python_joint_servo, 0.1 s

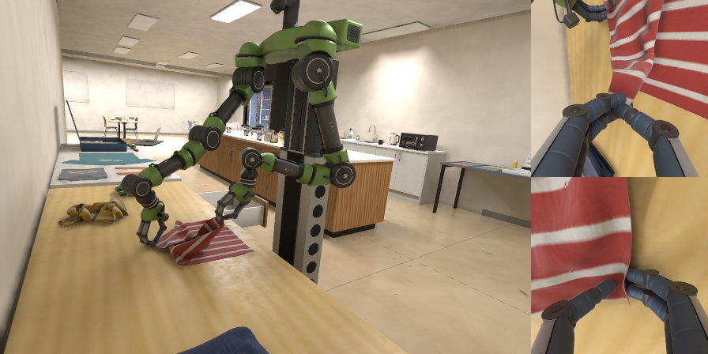R joints -22 40 30 -3 -107 -5, 559 -36 815, 3 1 -100, 89 45 3, 13, tips 0 -14 141, 12 17 144, -12 16 144. L joints -22 -28 132 -1 -99 21, 368 146 944, 69 -1 -72, -72 1 -69, 0, tips 0 0 143, 12 -1 145, -12 -5 148. Torso joints 719. Base. Camera 784 1032 1309, -54 -81 -21, -84 54 7
right.servo_j([-0.381, 0.692, 0.519, -0.057, -1.876, -0.082])
right.gripper.move(0.013)
right.move_thumb(0.000, -0.014, 0.141)
right.move_index(0.012, 0.017, 0.144)
right.move_middle(-0.012, 0.016, 0.144)
left.servo_j([-0.386, -0.496, 2.297, -0.023, -1.734, 0.371])
left.gripper.move(0.000)
left.move_thumb(0.000, 0.000, 0.143)
left.move_index(0.012, -0.001, 0.145)
left.move_middle(-0.012, -0.005, 0.148)
torso.move(0.719)
base.move(0.000, 0.000, 0.000)

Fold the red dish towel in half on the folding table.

right.servo_j([-0.380, 0.657, 0.584, -0.055, -1.899, -0.085])
right.gripper.move(0.000)
right.move_thumb(0.000, 0.004, 0.134)
right.move_index(0.012, 0.002, 0.140)
right.move_middle(-0.012, 0.001, 0.139)
left.move_thumb(0.000, -0.023, 0.128)
left.move_index(0.012, 0.016, 0.135)
left.move_middle(-0.012, 0.020, 0.134)
